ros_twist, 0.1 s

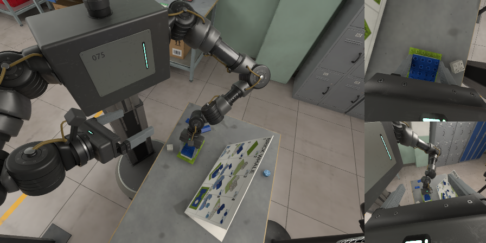R 338 -80 1329, -19 93 -31, 94 26 22, 110. L 319 142 847, 17 -34 -92, -90 -44 0, 63. Base. Camera 620 -146 1715, -45 36 -82, 60 80 3

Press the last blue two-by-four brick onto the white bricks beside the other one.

right_twist: {linear: {x: 0.000, y: 0.000, z: 0.000}, angular: {x: 0.00, y: 0.00, z: 0.00}}
right_gripper: {position: 0.110}
left_twist: {linear: {x: 0.000, y: 0.001, z: -0.022}, angular: {x: 0.00, y: 0.00, z: 0.00}}
left_gripper: {position: 0.053}
cmd_vel: {linear: {x: 0.000, y: 0.000}, angular: {z: 0.00}}
